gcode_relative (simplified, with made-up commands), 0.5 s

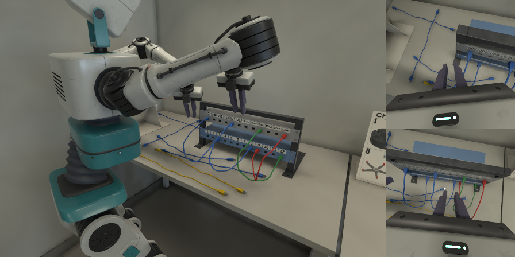R 522 -207 280, 41 11 -91, 26 -97 0, 23. L 482 60 201, 39 31 -87, 63 -77 0, 20. Base. Camera -152 -754 530, 58 73 -36, 78 -62 0

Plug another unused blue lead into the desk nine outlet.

T2 G91 G1 X-56.1 Y40.2 Z-66.6 A-0.2 B-0.4 C36.4 S23.1
